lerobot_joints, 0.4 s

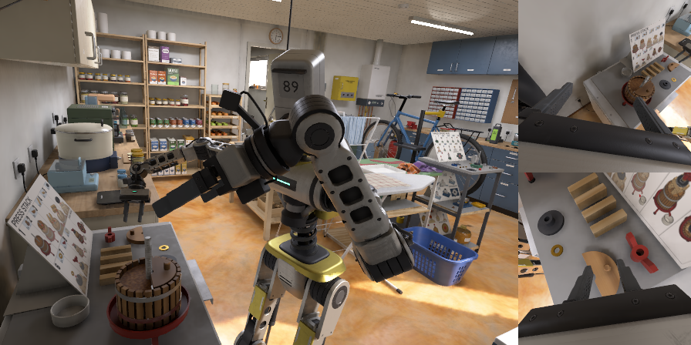R joints 76 89 -99 67 -40 68 -96, 382 -540 43, 34 51 -79, 83 -55 0, 44. L joints 90 43 -33 71 -87 94 -34, 561 251 431, 49 -64 -59, -85 -49 -18, 110. Torso joints 462. Base. Camera 766 631 601, -64 -72 -28, -76 65 7
{"right_j1.pos": 76.2, "right_j2.pos": 89.3, "right_j3.pos": -98.8, "right_j4.pos": 67.3, "right_j5.pos": -40.2, "right_j6.pos": 67.6, "right_j7.pos": -95.9, "right_grip.pos": 40, "left_j1.pos": 90.1, "left_j2.pos": 42.5, "left_j3.pos": -33.4, "left_j4.pos": 71.1, "left_j5.pos": -87.4, "left_j6.pos": 94.2, "left_j7.pos": -34.2, "left_grip.pos": 100, "t1.pos": 462.5, "forward.pos": 0.0, "left.pos": 0.0, "turn_left.pos": 0.0}

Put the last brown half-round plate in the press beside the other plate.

{"right_j1.pos": 75.6, "right_j2.pos": 88.8, "right_j3.pos": -99.1, "right_j4.pos": 66.2, "right_j5.pos": -39.5, "right_j6.pos": 67.3, "right_j7.pos": -96.7, "right_grip.pos": 40, "left_j1.pos": 90.1, "left_j2.pos": 42.5, "left_j3.pos": -33.5, "left_j4.pos": 71.0, "left_j5.pos": -87.4, "left_j6.pos": 94.2, "left_j7.pos": -34.2, "left_grip.pos": 100, "t1.pos": 462.4, "forward.pos": 0.0, "left.pos": 0.0, "turn_left.pos": 0.0}
